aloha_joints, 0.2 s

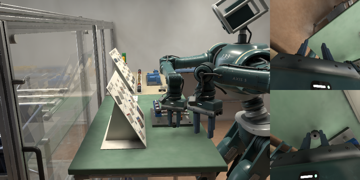R joints 87 -2 -95 91 -93 85 35, 360 104 49, 0 1 -100, 85 -52 -1, 30. L joints 77 97 -70 128 96 -95 -110, 298 403 134, 0 0 -100, 63 -78 0, 46. Torso joints 377. Base. Camera 506 1224 493, 3 -97 -24, -100 -2 -4
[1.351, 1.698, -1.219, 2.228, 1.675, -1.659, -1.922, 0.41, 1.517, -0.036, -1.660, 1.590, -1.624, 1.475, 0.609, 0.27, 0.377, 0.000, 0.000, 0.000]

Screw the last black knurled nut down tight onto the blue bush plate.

[1.351, 1.698, -1.219, 2.228, 1.675, -1.660, -1.921, 0.41, 1.578, 0.049, -1.603, 1.667, -1.562, 1.529, 0.501, 0.00, 0.377, 0.000, 0.000, 0.000]
